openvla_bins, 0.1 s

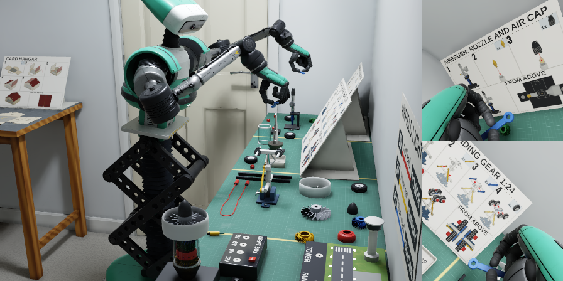R 209 -112 1643, 2 95 30, 100 -1 0, 0, tips 17 36 107, 19 55 108, 6 46 62, -10 43 56, -22 42 51. L 392 -293 2204, 3 96 28, -98 8 -16, 0, tips 17 -35 106, 19 -55 108, 6 -45 62, -10 -42 56, -22 -42 51. Base. Camera 617, -2 -96 -29

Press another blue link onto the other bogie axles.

128 127 128 128 128 128 0 128 128 128 128 128 128 128 128 128 128 128 128 128 128 128 122 129 115 129 141 132 0 128 128 128 128 128 128 128 128 128 128 128 128 128 128 128 128 128 128
